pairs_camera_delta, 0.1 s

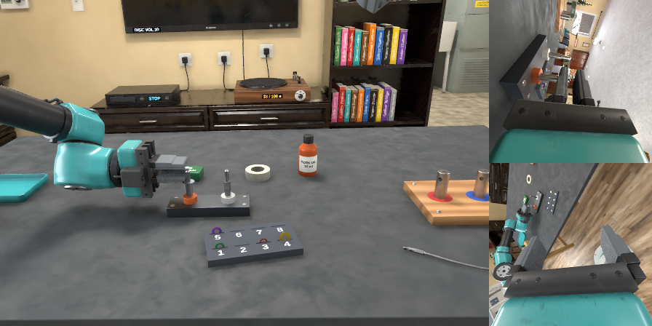R 91 -40 118, 13 42 90, 64 65 -40, 94. L -117 11 711, 100 1 -7, -2 -92 -38, 12. Camera 1155, -3 -93 -38

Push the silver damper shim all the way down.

L: position x=+0 y=+3 z=+1
